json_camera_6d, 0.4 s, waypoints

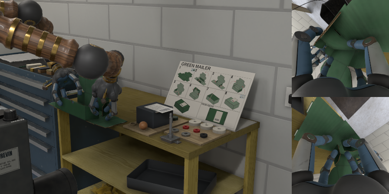R -202 61 1764, -26 76 60, -62 -60 50, 65, tips 0 -49 179, 25 -1 179, 0 35 179, -25 -1 179. L -352 7 1941, 52 79 -33, -47 59 66, 73, tips 0 43 178, 87 6 181, 0 -50 179, -65 6 178. Base. Camera 573, 0 -96 -27
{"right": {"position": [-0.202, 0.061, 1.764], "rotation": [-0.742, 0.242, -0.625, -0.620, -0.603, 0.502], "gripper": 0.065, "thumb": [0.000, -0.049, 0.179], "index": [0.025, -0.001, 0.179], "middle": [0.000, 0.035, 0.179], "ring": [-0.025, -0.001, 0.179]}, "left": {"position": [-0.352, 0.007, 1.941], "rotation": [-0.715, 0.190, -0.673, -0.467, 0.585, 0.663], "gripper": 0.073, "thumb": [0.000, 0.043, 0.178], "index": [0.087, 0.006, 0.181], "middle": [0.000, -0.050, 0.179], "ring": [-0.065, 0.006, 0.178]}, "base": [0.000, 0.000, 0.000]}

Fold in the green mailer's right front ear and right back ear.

{"right": {"position": [-0.218, 0.047, 1.777], "rotation": [-0.736, 0.247, -0.630, -0.625, -0.607, 0.492], "gripper": 0.049, "thumb": [0.000, -0.042, 0.178], "index": [0.018, 0.000, 0.175], "middle": [0.000, 0.029, 0.176], "ring": [-0.018, 0.000, 0.176]}, "left": {"position": [-0.352, 0.011, 1.941], "rotation": [-0.714, 0.189, -0.674, -0.467, 0.589, 0.660], "gripper": 0.085, "thumb": [0.000, 0.054, 0.181], "index": [0.080, 0.004, 0.182], "middle": [0.000, -0.050, 0.179], "ring": [-0.058, 0.004, 0.177]}, "base": [0.000, 0.000, 0.000]}
